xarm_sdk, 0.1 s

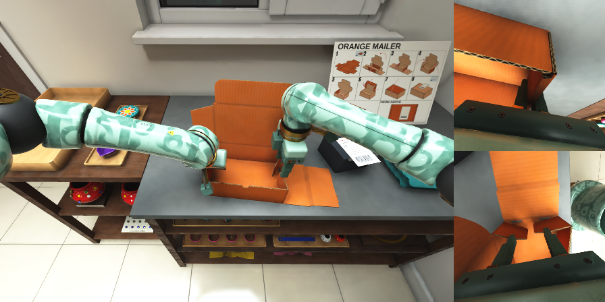R 534 -142 844, 1 0 -100, -100 -3 -1, 56. L 559 69 799, 47 -4 -88, 7 100 0, 9. Base. Head 2 48. Camera 177 4 1290, 67 2 -74, 3 -100 0
right.set_servo_cartesian([534.0, -142.4, 843.7, -179.4, 0.0, -88.3])
right.set_gripper_position(432)
left.set_servo_cartesian([558.9, 68.5, 799.4, -179.8, 28.1, 176.1])
left.set_gripper_position(69)
base.move(0.0, 0.0, 0.0)
head.move(2.0, 48.1)

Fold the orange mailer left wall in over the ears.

right.set_servo_cartesian([534.2, -144.2, 833.7, -180.0, -0.2, -88.3])
right.set_gripper_position(442)
left.set_servo_cartesian([560.3, 66.6, 785.0, -179.7, 27.6, 176.7])
left.set_gripper_position(46)
base.move(0.0, -0.1, 0.0)
